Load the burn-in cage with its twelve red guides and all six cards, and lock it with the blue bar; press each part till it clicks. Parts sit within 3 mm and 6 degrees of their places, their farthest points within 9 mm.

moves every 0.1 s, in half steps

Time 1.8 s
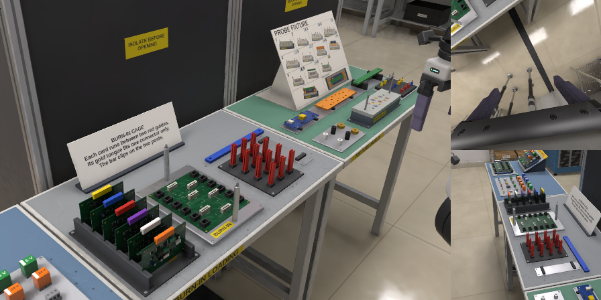C531 R608596450500600500583500556110e679565400

hold
B504498500
B514493500
B527485500
B540478500
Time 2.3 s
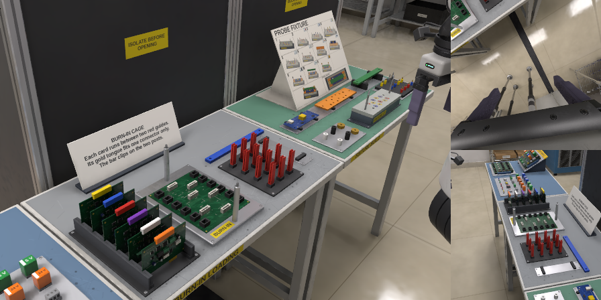C531 R607596457500600500583500556110e678565406

B550473500
B556471501
B556470501
B553472501
B545475500
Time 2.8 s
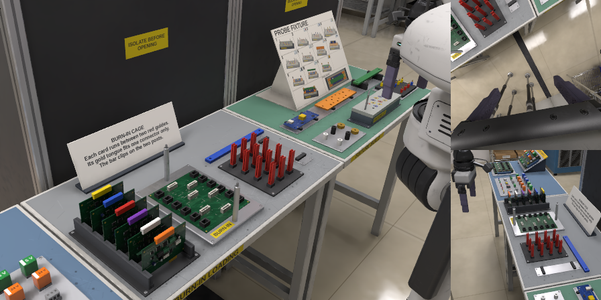C531 R604596488500600500582500557110e675565435

B534482500
B520489500
hold
hold
hold
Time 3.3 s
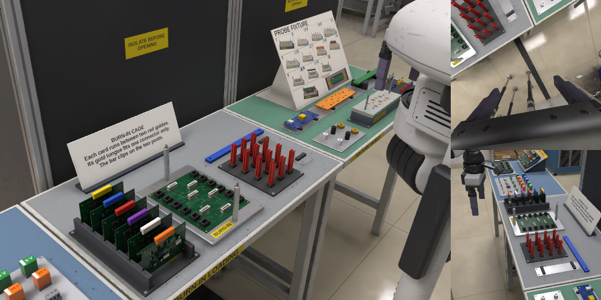C531 R603596496500600500582500557110e674565447

hold
hold
hold
hold
R483510505500498500460
R464522511500496500460
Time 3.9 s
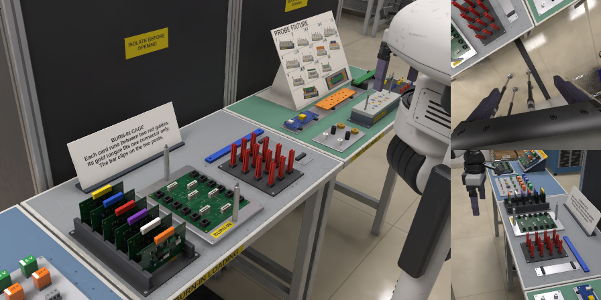C531 R601597496500600500582500557110e674565447

R440536520500494500460
R424546526500494500500e466488566
R412552529500492500460e456486576
R410554529500492500460e451496583
R408556530500492500460e449528601
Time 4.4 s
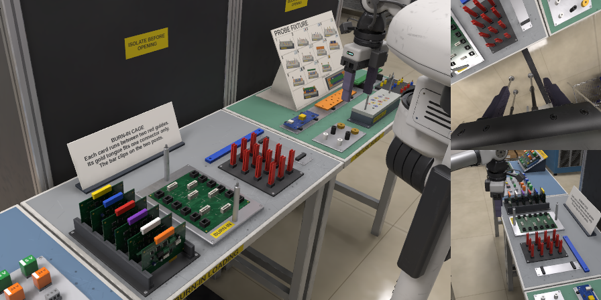C531 R582609503501600500578500562070e665563464

R407556531501492501460e442536602
R407556531501492501460e437526591
R408556530501492501471e433512575
R408554530500492500500
R408556530500492500500
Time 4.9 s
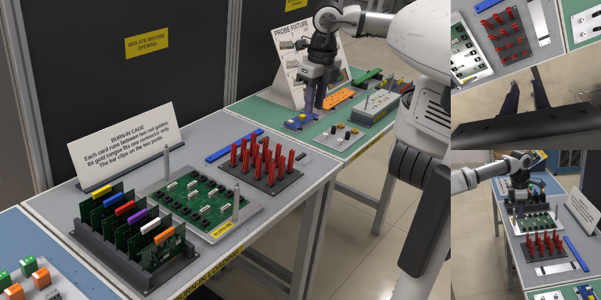C531 R558623510501600499574500567029e648569486

R408556530501492501500
R408556530501492501500
R409554531501492501500
R409554531501492501500
R408556530500492500500
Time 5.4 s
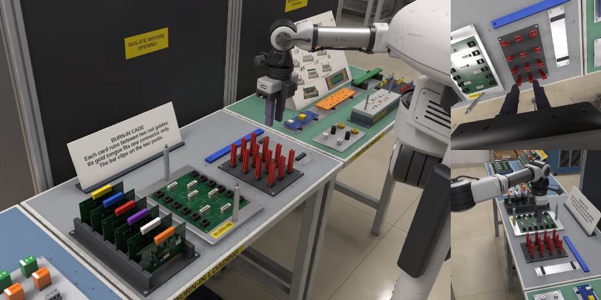C531 R536637517500600500569500572029e627575501

R408556530500494500500
R408556530501494501500
R415556529501492501500
R430552524
R450546519501496501500
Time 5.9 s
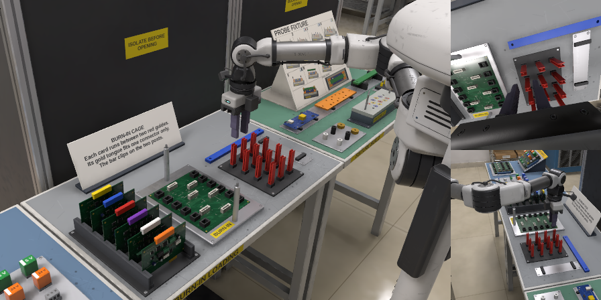C531 R515650524500600499565500576029e605583509

R473534512
R491520505501498501500
R500510500
R501506501500500500500
hold
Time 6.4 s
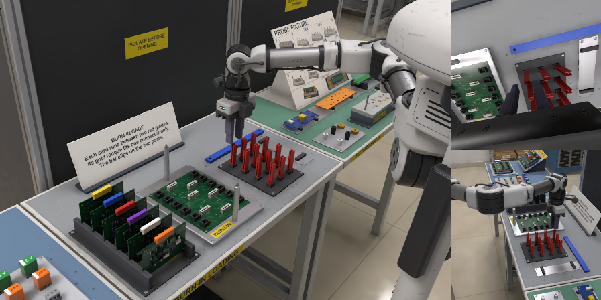C531 R513655525500600500564500577029e602586509

hold
hold
R503512500
R503524500
R503540500
R501544501
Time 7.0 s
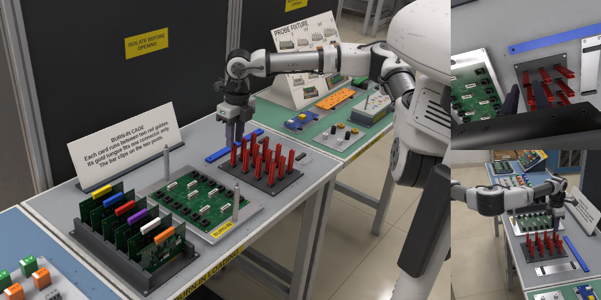C531 R513659525500600500564500577029e602589510

R501540501
R500528500
R500514500
hold
hold
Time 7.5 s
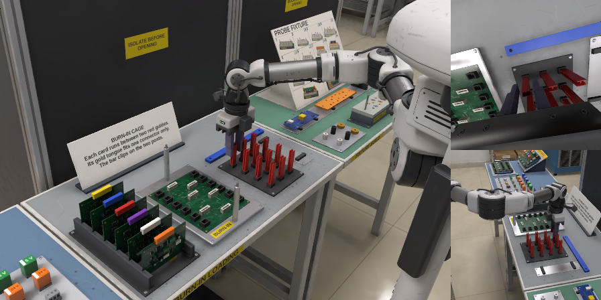C531 R513665525500600500564500577029e602592510

R500500500499500501472
hold
hold
hold
hold
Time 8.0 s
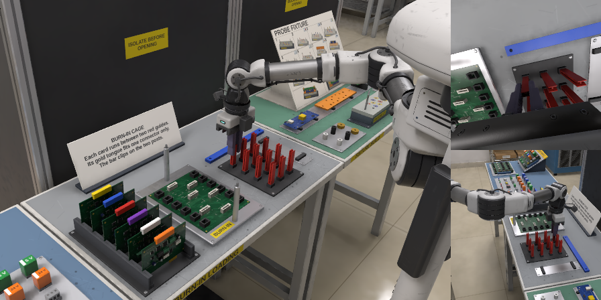C531 R513665525499600499564501577014e602592510

hold
R500496500
R497480497
R490462493
R469454472
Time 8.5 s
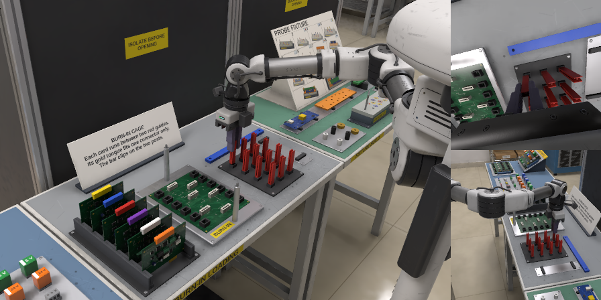C531 R512660524499600499564501577014e602590510

R444456451
R424472434
R414484427
R413490425
R413492425
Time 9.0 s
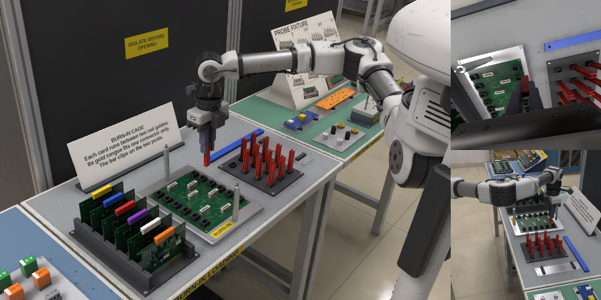C531 R493655507500600499564501577014e586587509

R413494425
R411496424
R411496424500502500500
R417498427
R429504437
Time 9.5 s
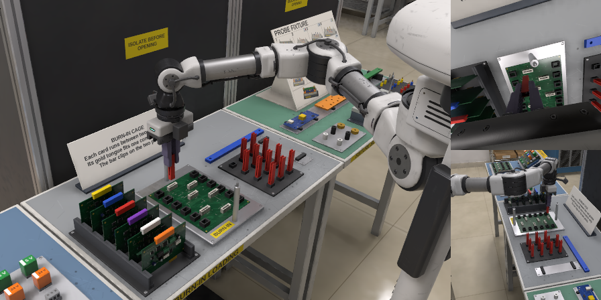C531 R471654488500600499565501576014e563587504

R445512452
R470516473
R489518491
R500514500
hold
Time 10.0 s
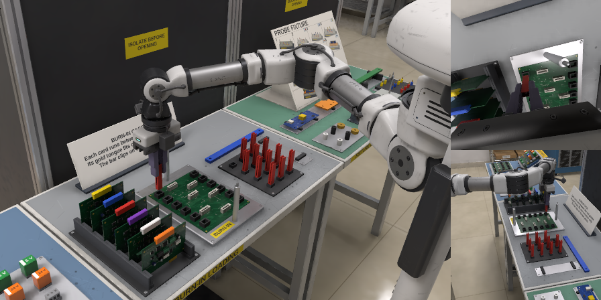C531 R466657483500600499565501576014e555589501

R500504500
hold
hold
hold
R500512500
R500524500
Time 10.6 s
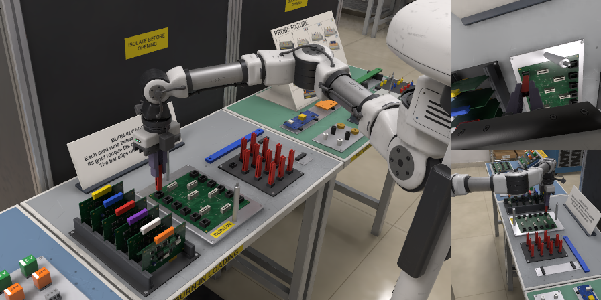C531 R466658483500600499565501576014e555590501

R500532500
R500528500
R500518500
hold
hold
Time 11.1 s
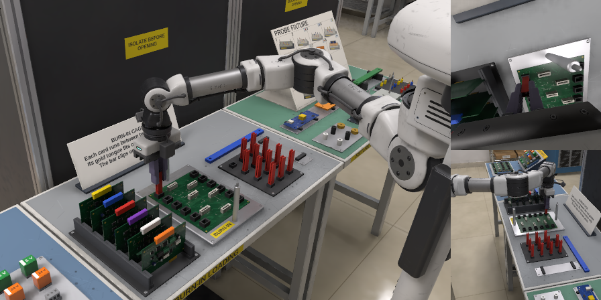C531 R466663483499600499565501576014e555592501

R500516500
R500526500
R500536500
R500544500
R500544500
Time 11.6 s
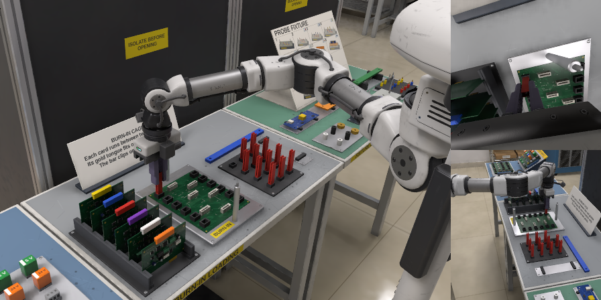C531 R466663483499600500565501576014e554593501

hold
hold
hold
R501524499
R500512500
R501502499
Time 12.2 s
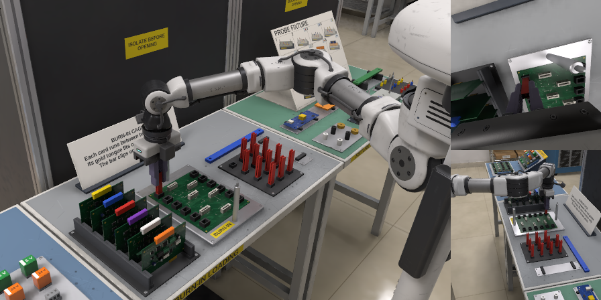C531 R466664483499600500565501576014e555593501

R501496499
R501494499
hold
hold
R501494499499500499515
hold
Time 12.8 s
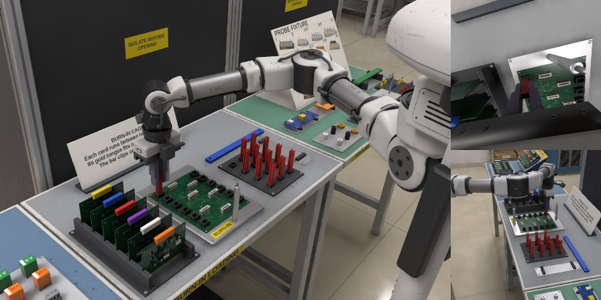C531 R466664483499600500565501576014e555593501

hold
hold
hold
hold
R500490500
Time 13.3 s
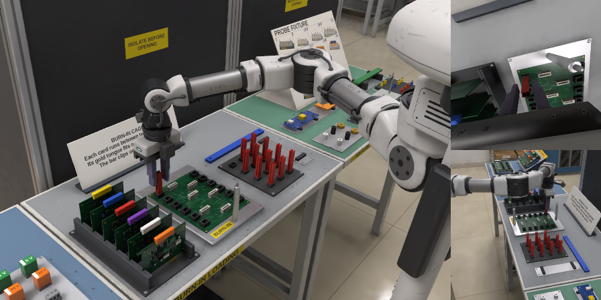C531 R466663483500600499565501576029e555592501

R500470500
R505448506
R516434512
R540438526
R566458540
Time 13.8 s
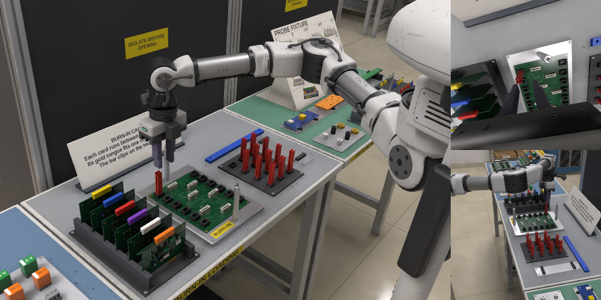C531 R471650487499600499565501576029e559586502

R587480553
R594496558
R595502559
R598506560500498500500
R598506560
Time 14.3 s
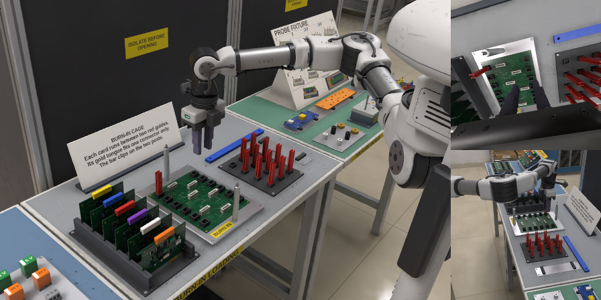C531 R495649501499600499564501577029e583584509

R598508560
R597508558
R597508558
R587512553
R569518543
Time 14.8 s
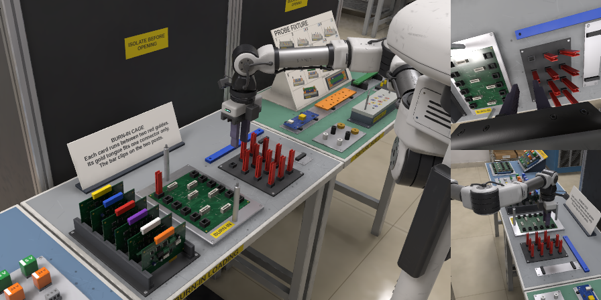C531 R518652515499600499564501577029e607584509

R544520527
R521520514
R506514503
R500508500
R499504499
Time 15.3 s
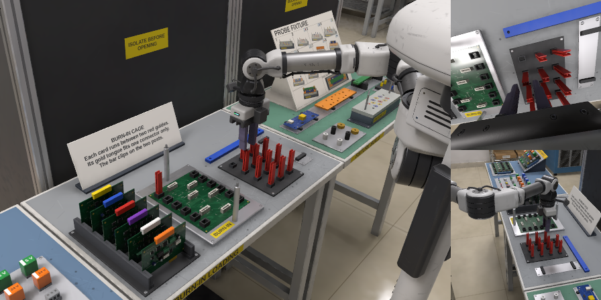C531 R522655518499600499564501577029e612586508

hold
hold
hold
R501520499
R500540497
R500550497
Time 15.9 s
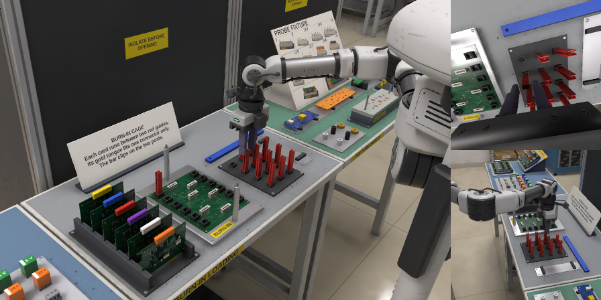C531 R522661518499600499564501577029e612588508

R499542499
R500526500
hold
hold
R500500500501500499471
hold
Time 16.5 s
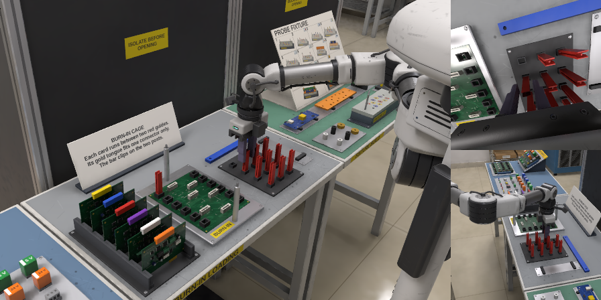C531 R522665518500600500564500577029e611591509

hold
hold
hold
hold
R500496500
R497480497
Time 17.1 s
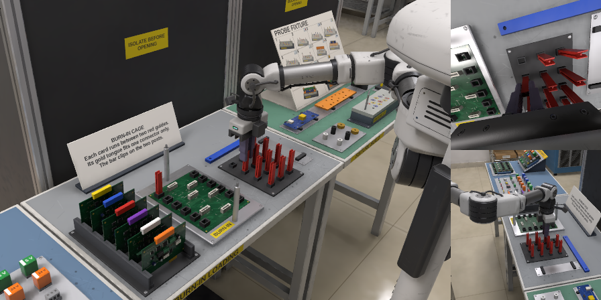C531 R522665518500600500564500577014e611591509

R490462492
R467454473
R441460454499500501500
R418474437
R411486432
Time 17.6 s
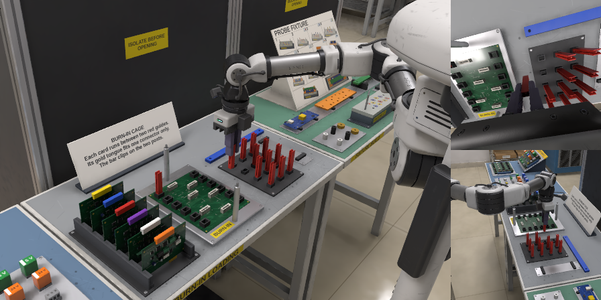C531 R509656508500600500564501577014e602587509

R408494429
R408496429
R407496428
R408496427
R410498428
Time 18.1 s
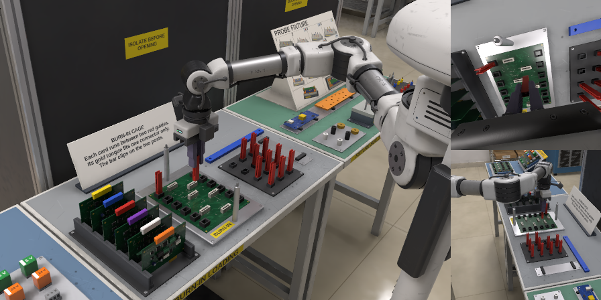C531 R486655490500600500564500577014e578586508

R412500431
R425506441
R443512455
R467518476499498501500
R486520491
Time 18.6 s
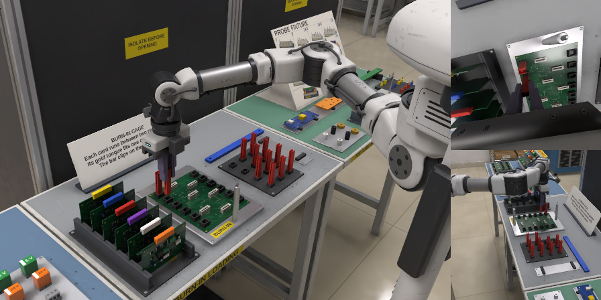C531 R472657478500600499564501577014e560588503

R500514500
R503508500
hold
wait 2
R500502500500502500500
R500506500
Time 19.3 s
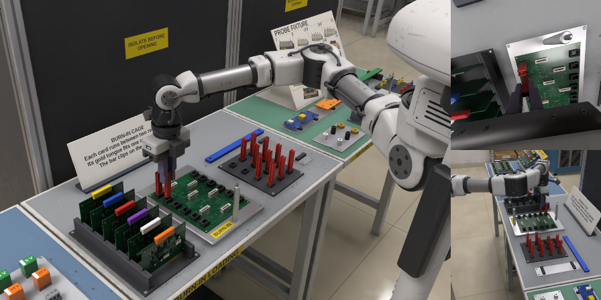C531 R472659478499600499564501577014e560590503

R500512500
R500516500501500501500
R500520500
R500522500
R500522500
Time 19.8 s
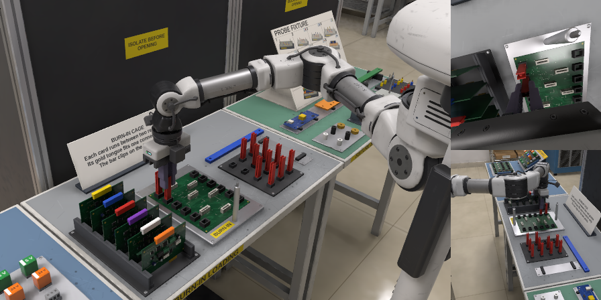C531 R472663478499600499564501577014e560591503

R500524500
R500532500
R500540500
R500540500
hold
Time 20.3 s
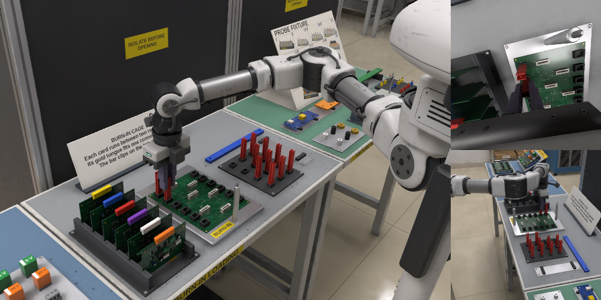C531 R472664478498600500564501577014e559592503

hold
hold
R503524500
R503512500
R503504500
R501496499
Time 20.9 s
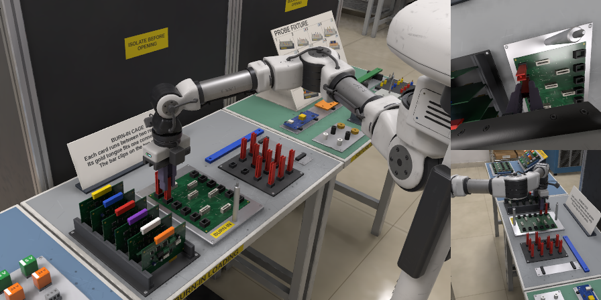C531 R472664478498600500564501577014e560592503

R501494499
hold
R501494499499500499500
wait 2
R503494500499500499515
hold
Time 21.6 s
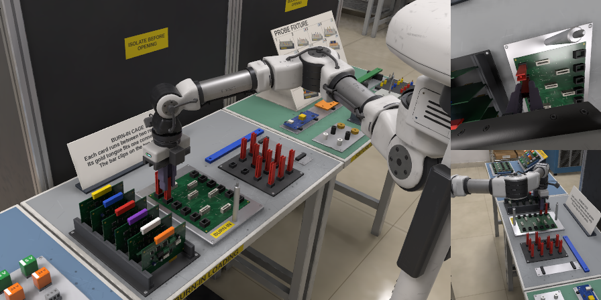C531 R472664478498600500564501577014e560592503

hold
hold
hold
hold
R500490500
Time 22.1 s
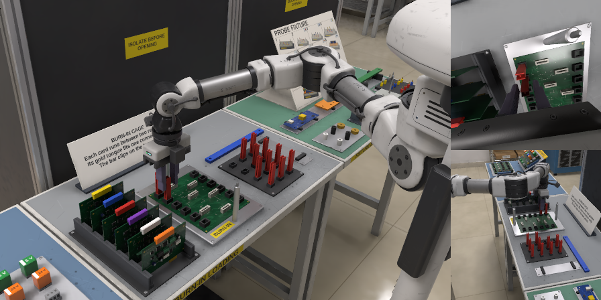C531 R472663478499600499564501577029e560591503

R500468500
R506448503
R512436508
R536446521
R565468535
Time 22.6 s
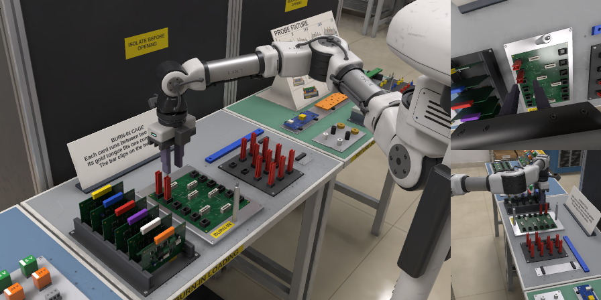C531 R477651481499600500564501577029e563585504

R590490548
R601500554
R601504557
R601506557
R601506557
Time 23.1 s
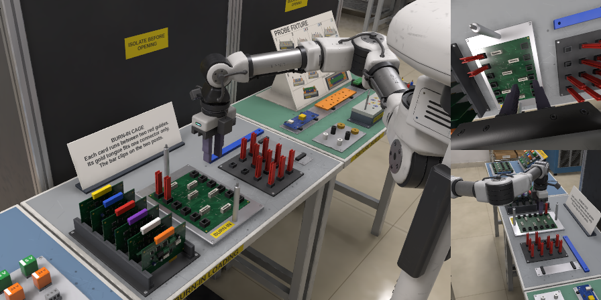C531 R502651495499600499564501577029e589584509

R602506555
R601506554
R601506554
R593506551
R576510542
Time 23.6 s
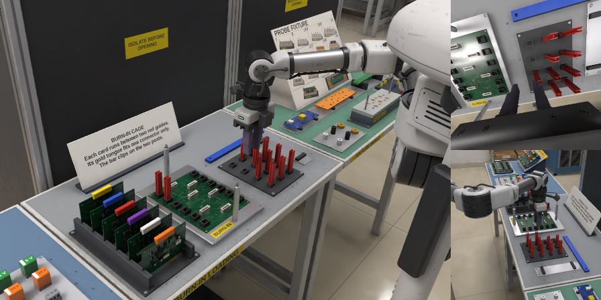C531 R526652508499600499564501577029e615584507

R550514528
R522518512
R506514503
R500510500
hold
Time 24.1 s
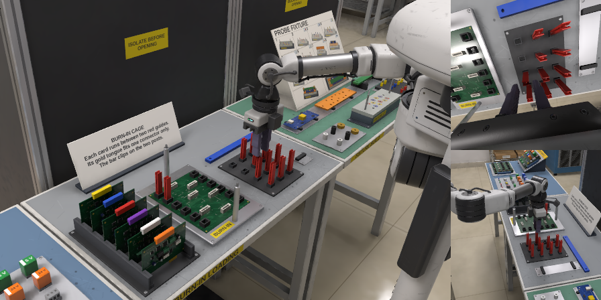C531 R530655511499600499564501577029e621586506

hold
hold
R499522499
R500542497501500499500
R500552497
R500544500
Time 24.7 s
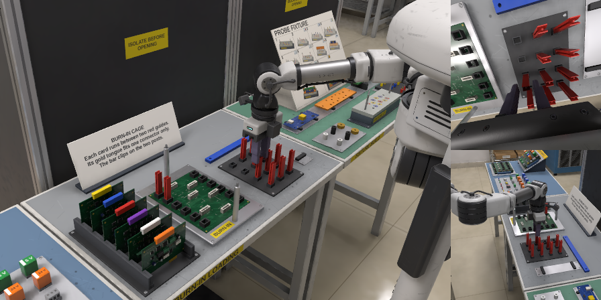C531 R530662510500600500564500577029e620589506

R500526500
R500510500
hold
R500500500500500500471
hold
hold
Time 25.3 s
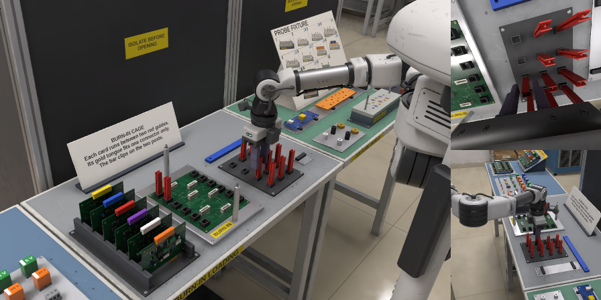C531 R530665510500600500564500577029e620590507

hold
hold
hold
R500496500
R497480497
R490462492
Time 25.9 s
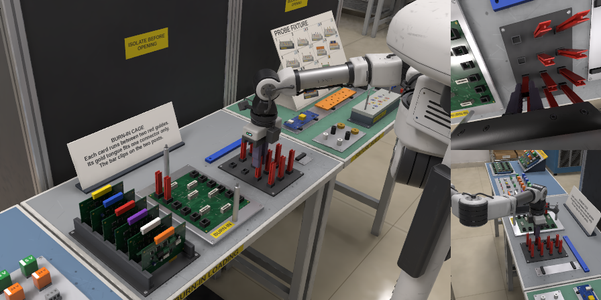C531 R530664510500600500564500577014e620590506

R464454476
R437460455
R416474441
R408486435
R404492433
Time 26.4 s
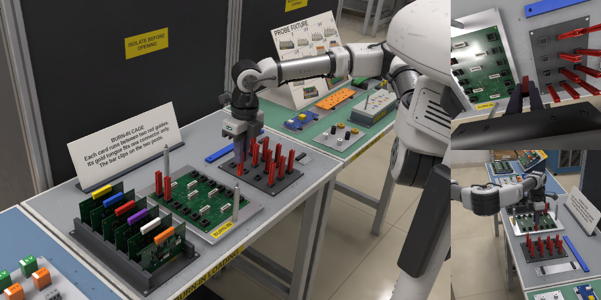C531 R515656499500600500564500577014e605585509

R402494432499500501500
R402496432
R404496433
R405498432
R408500435
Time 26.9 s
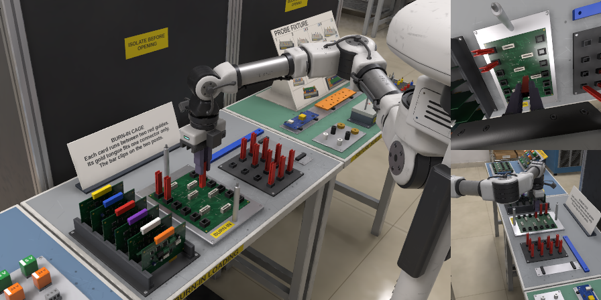C531 R491655482500600499564500577014e578586508

R422506444
R440512458
R467518476
R488518492
R500514500
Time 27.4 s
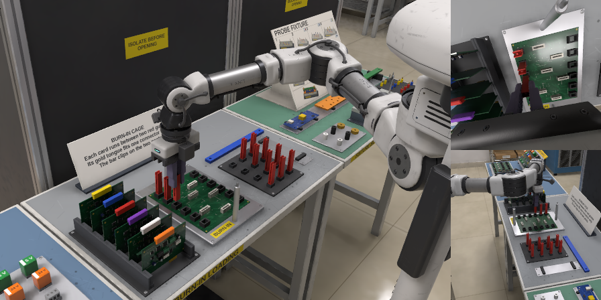C531 R478658473500600499564501577014e563588504

hold
R500502500
hold
hold
R500502500
hold
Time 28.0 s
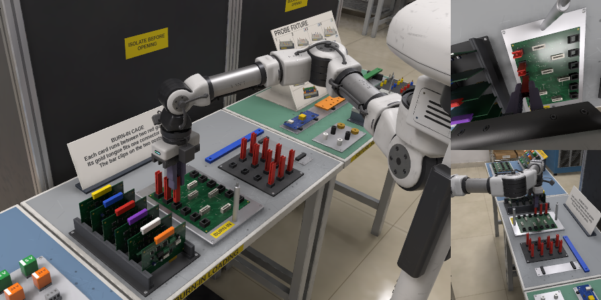C531 R478659473500600499564501577014e563589505

hold
hold
R500508500499500501500
R500516500
R500524500
R500524500
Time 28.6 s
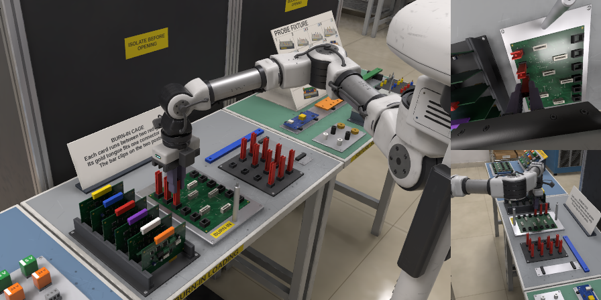C531 R478662473499600499564502577014e564590505

R500524500
R500524500
R500530500
R500538500
hold
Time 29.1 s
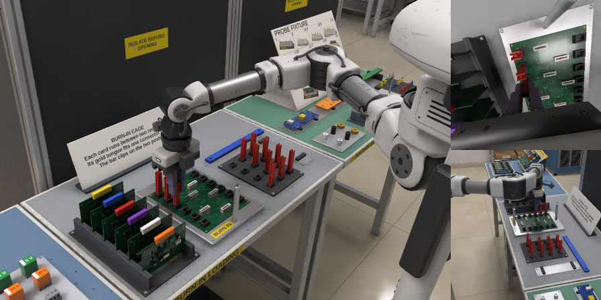C531 R478663473499600499564501577014e563591505

R500538500
hold
hold
hold
R501522499
R501512499
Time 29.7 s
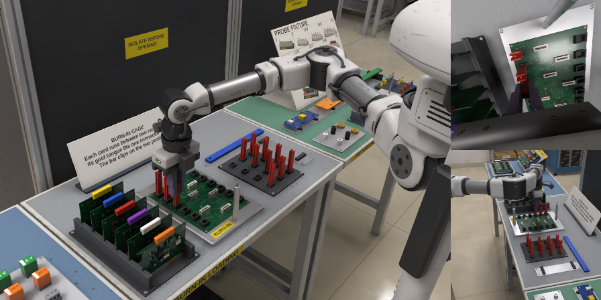C531 R478664473498600500564501577014e563592505

R501502499
R501496499
R501494499
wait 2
R501494499499500499515
hold
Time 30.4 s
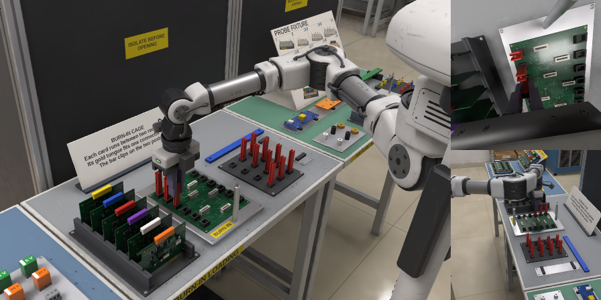C531 R478664473499600500564501577014e563591505

hold
hold
hold
hold
R500488500
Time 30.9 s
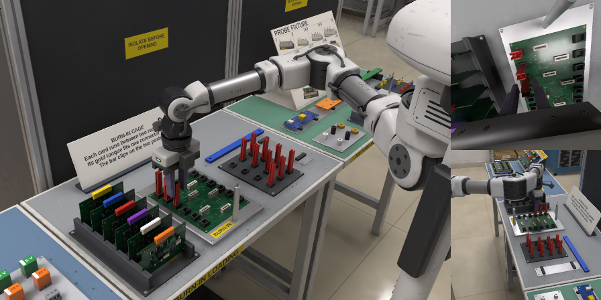C531 R478663473499600499564501577029e563591505

R500468500
R507446505
R519434509
R543438523
R573458536
